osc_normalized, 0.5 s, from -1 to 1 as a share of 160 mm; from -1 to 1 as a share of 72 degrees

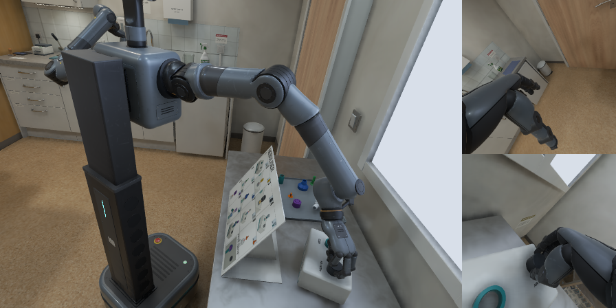R 83 -804 910, -9 -4 -100, -65 -75 9, 30, tips 15 24 123, 26 69 125, 6 70 124, -14 43 57. L 343 492 1265, 0 0 -100, -100 0 0, 96, tips 17 13 122, 29 -106 123, 6 -107 125, -18 -107 121. Base. Camera -500 -783 1526, 72 47 -50, 59 -81 8

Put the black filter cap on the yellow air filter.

[0.002, 0.002, 0.000, 0.000, 0.000, 0.000, 0.22, -0.027, -0.198, 0.046, 0.008, 0.109, 0.015, 0.000, 0.109, 0.024, 0.000, 0.000, 0.000, 0.000, 0.000, 0.000, 0.000, 0.000, 0.000, -1.00, 0.000, 0.000, 0.000, 0.000, 0.000, 0.000, 0.000, 0.000, 0.000, 0.000, 0.000, 0.000, 0.000, 0.000, 0.000]
